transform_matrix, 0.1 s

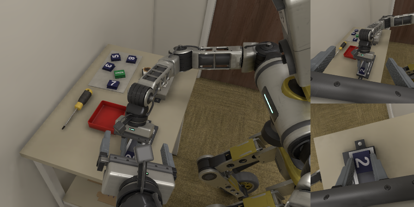R 516 62 38, 15 41 -90, 94 -33 1, 35. L 486 210 314, 7 -95 -32, -95 4 -30, 110. Base. Camera 469 507 745, -4 -69 -72, -100 2 4
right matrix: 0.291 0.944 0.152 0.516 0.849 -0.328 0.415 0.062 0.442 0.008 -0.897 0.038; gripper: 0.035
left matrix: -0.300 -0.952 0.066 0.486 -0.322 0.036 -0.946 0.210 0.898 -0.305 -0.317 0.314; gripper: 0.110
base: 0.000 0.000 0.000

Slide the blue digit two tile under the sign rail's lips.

right matrix: 0.290 0.944 0.154 0.518 0.844 -0.329 0.423 0.064 0.450 0.007 -0.893 0.037; gripper: 0.047
left matrix: -0.299 -0.952 0.066 0.486 -0.321 0.036 -0.946 0.210 0.899 -0.304 -0.316 0.314
